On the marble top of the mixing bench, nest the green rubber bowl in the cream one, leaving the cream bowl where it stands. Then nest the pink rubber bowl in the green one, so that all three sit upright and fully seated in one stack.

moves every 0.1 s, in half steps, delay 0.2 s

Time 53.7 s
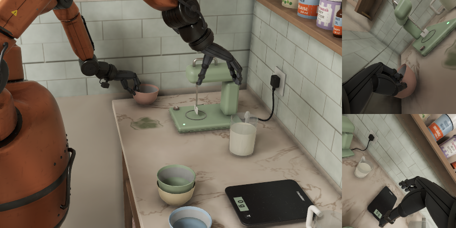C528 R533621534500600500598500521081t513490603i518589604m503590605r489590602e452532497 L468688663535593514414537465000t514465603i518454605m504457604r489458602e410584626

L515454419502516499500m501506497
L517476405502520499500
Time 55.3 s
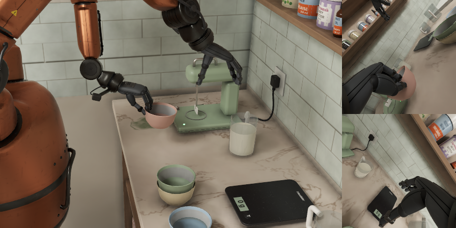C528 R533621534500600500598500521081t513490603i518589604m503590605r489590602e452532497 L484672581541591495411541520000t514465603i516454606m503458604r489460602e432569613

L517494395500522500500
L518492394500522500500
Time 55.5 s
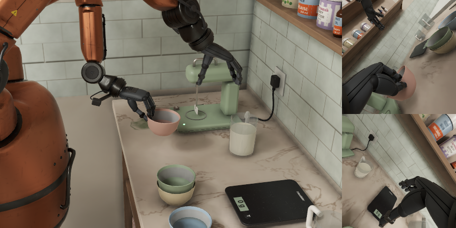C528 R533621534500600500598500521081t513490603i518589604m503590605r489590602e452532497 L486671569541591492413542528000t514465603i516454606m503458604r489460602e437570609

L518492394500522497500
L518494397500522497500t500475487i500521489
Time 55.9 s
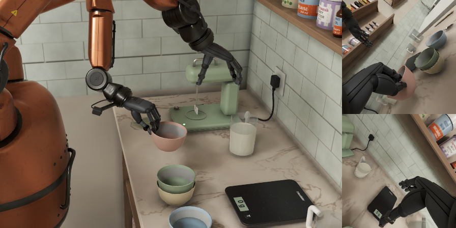C528 R533621534500600500598500521081t513490603i518589604m503590605r489590602e452532497 L490670546540590485420542542000t514465603i516454606m503458604r489460602e447572599

L515494409499518498500
L511494432500514500500
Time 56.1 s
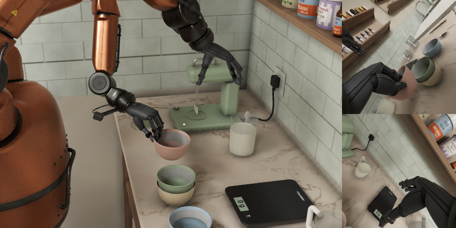C528 R533621534500600500598500521081t513490603i518589604m503590605r489590602e452532497 L492670535540590482424543548000t514465604i517454606m503458604r489460602e452573593

L507494455502510499500
L502498479
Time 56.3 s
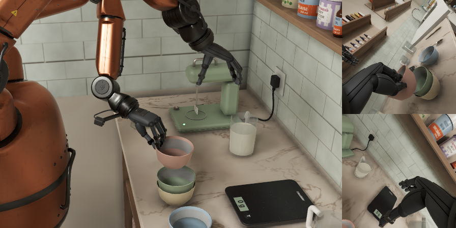C528 R533621534500600500598500521081t513490603i518589604m503590605r489590602e452532497 L494669525538590479427543553000t514465604i517454605m503458604r489460602e455573588

hold
L500498500
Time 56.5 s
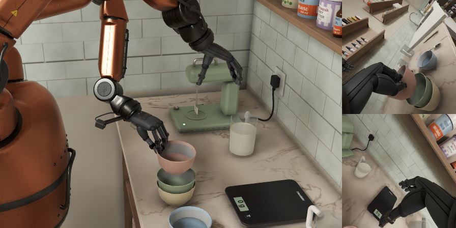C528 R533621534500600500598500521081t513490603i518589604m503590605r489590602e452532497 L494669521538590479429543556000t514465604i517454605m503458604r489460602e456573586

hold
hold
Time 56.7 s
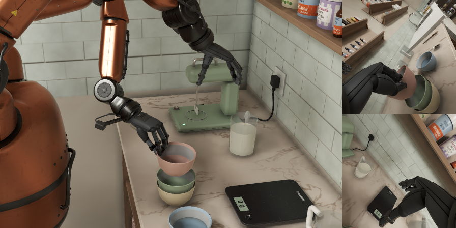C528 R533621534500600500598500521081t513490603i518589604m503590605r489590602e452532497 L494669521538590479429543556000t514465604i517454605m503458604r489460602e456573586

Lt499475486
L500508500498500497500
L499524498495498494500
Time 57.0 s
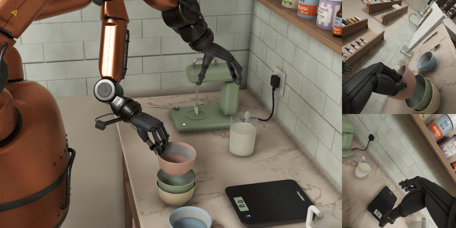C528 R533621534500600500598500521081t513490603i518589604m503590605r489590602e452532497 L495669521538590479429543556000t514465604i517454605m503458604r489460602e456573586

L499538498494498492500
L500544497
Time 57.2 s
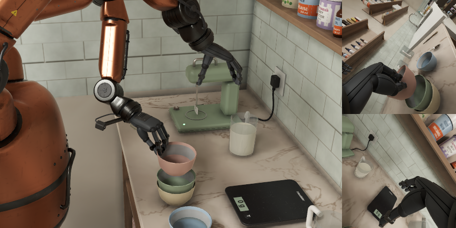C528 R533621534500600500598500521081t513490603i518589604m503590605r489590602e452532497 L495670521540589478430545555000t514465603i517454605m503458604r489460602e456577587

L499542498498500497500
L500532500
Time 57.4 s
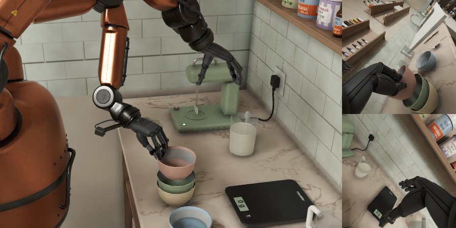C528 R533621534500600500598500521081t513490603i518589604m503590605r489590602e452532497 L495675521542588476430548554000t514465603i517454605m503458604r489459602e457583587

L500520500t499487495i500511496m501503499r500501499
L500510500t500500501i500501500m500501500r500501500
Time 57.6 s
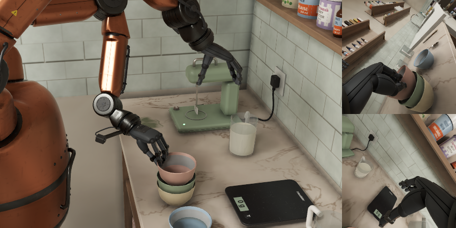C528 R533621534500600500598500521081t513490603i518589604m503590605r489590602e452532497 L495679521543587476431549553000t514465603i517454605m503458604r489459602e457588587

L500506500t500502500i500498500m500498500r500498500
Lt500503499i500496499m499496499r500496500
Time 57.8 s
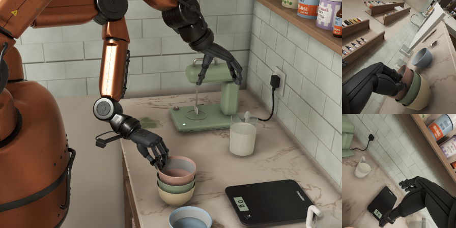C528 R533621534500600500598500521081t513490603i518589604m503590605r489590602e452532497 L495681521543587476431549553000t514466604i518454606m503457604r489459602e457589587

Lt499508499i500491499m500493499r500484501
Lt499510500i500491500m500490501r500487500
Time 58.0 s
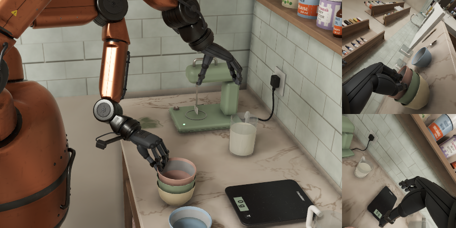C528 R533621534500600500598500521081t513490603i518589604m503590605r489590602e452532497 L495682521543587476431549553001t514468604i517452606m503457604r489458602e457589587

Li500494500
Lt499503501i500499500
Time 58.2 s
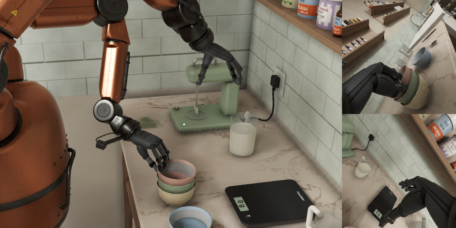C528 R533621534500600500598500521081t513490603i518589604m503590605r489590602e452532497 L495682521543587476431549553009t514471604i518448605m503452604r489450603e457589587

hold
L496490501t500502500i500498500m500495500r500497500
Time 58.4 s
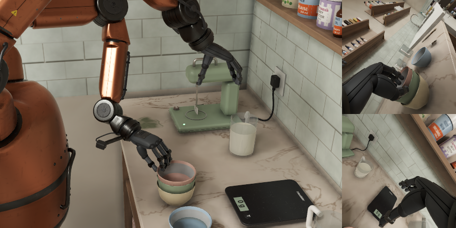C528 R533621534500600500598500521081t513490603i518589604m503590605r489590602e452532497 L495682521543587476431549553019t513477604i518444605m503447605r489445602e457589587

L494472502
L492446506t500511500i500489500m500488500r501490500
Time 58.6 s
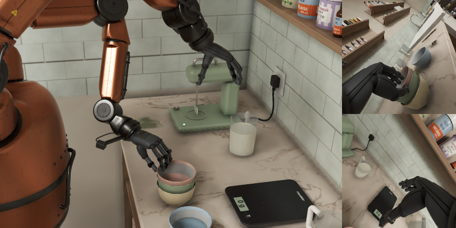C528 R533621534500600500598500521081t513490603i518589604m503590605r489590602e452532497 L495681521543587476431549553019t512477605i518445605m503446605r489444602e457588587

L486424511t500519500i500481500m500483500r501485500
L481412514
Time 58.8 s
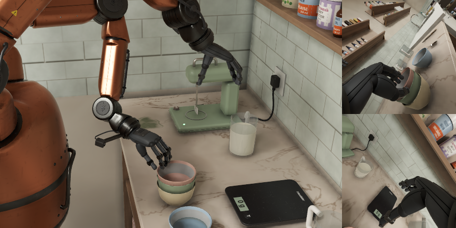C528 R533621534500600500598500521081t513490603i518589604m503590605r489590602e452532497 L494678521543587476431549553024t513478604i518442605m503442605r489442602e456583588

L476410518i500490500m501490500r500488500e468414524
L478424517e467428520
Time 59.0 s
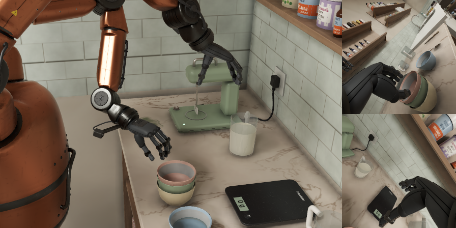C528 R533621534500600500598500521081t513490603i518589604m503590605r489590602e452532497 L492669523543587476431549553046t513489605i518430606m503431605r490432602e454574590

L482444513e472444513
L489468506m500499500e483466508
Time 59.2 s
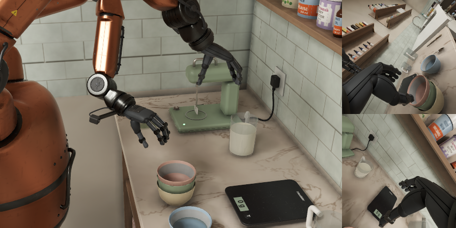C528 R533621534500600500598500521081t513490603i518589604m503590605r489590602e452532498 L490659525543587476431549553058t513496604i518425605m503426605r490426602e450566592

L497486502
hold
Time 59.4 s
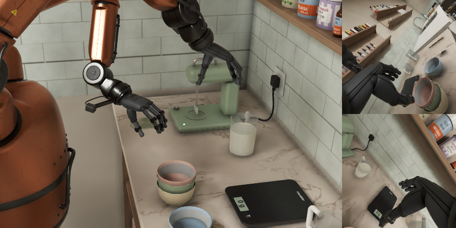C528 R533621534500600500598500521081t513490603i518589604m503590605r489590602e452532497 L488654526543587476431549553059t513497604i518424605m504425605r490424602e448562593

L500500500
hold
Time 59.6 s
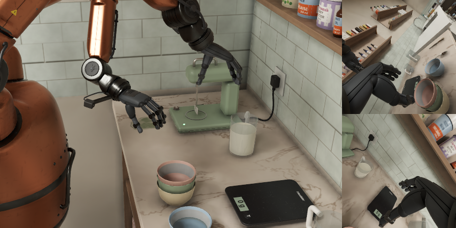C528 R533621534500600500598500521081t513490603i518589604m503590605r489590602e452532498 L488653526543587476431549553060t513497604i518424605m504425605r490424602e448561593

hold
hold
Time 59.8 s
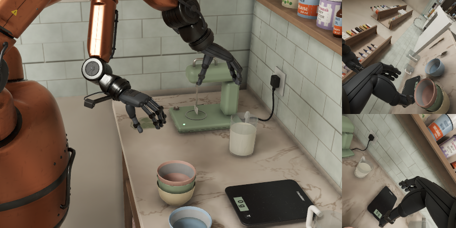C528 R533621534500600500598500521081t513490603i518589604m503590605r489590602e452532498 L488653526543587476431549553060t513497604i518424605m504425605r490424602e448561593

hold
hold
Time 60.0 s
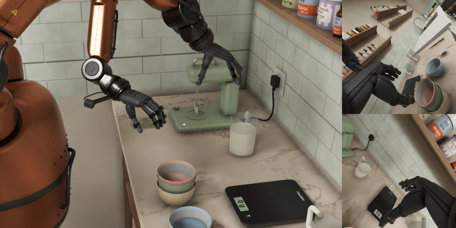C528 R533621534500600500598500521081t513490603i518589604m503590605r489590602e452532498 L488653526543587476431549553060t513497604i518424605m504425605r490424602e448561593

hold
hold
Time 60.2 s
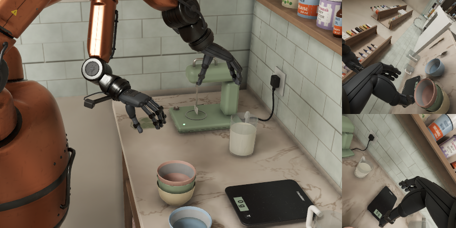C528 R533621534500600500598500521081t513490603i518589604m503590605r489590602e452532498 L488653526543587476431549553060t513497604i518424605m504425605r490424602e448561593

hold
hold
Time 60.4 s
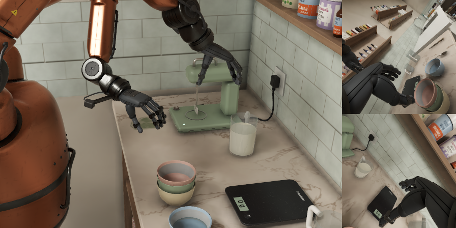C528 R533621534500600500598500521081t513490603i518589604m503590605r489590602e452532498 L488653526543587476431549553060t513497604i518424605m504425605r490424602e448561593

done
